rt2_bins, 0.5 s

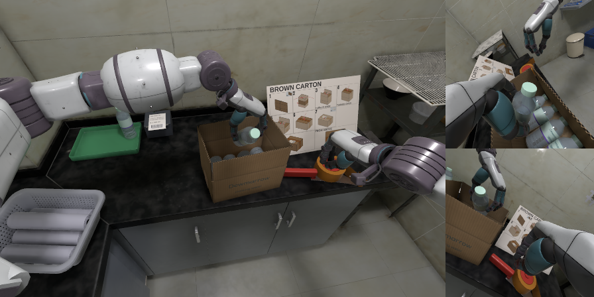R 666 -121 207, 24 13 -96, 83 48 27, 0, tips 20 52 152, 30 66 155, 5 65 154. L 688 142 215, -4 4 -100, -58 81 5, 49, tips 22 -21 154, 30 -91 155, 6 -91 155. Base. Head 20 46. Camera 158 28 701, 65 24 -72, 35 -94 0

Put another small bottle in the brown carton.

0 128 128 128 128 128 128 255 128 128 128 128 128 128 128 128 128 128 127 60 128 128 128 181 127 128 127 128 128 128 128 128 128 128 128 128 128 128
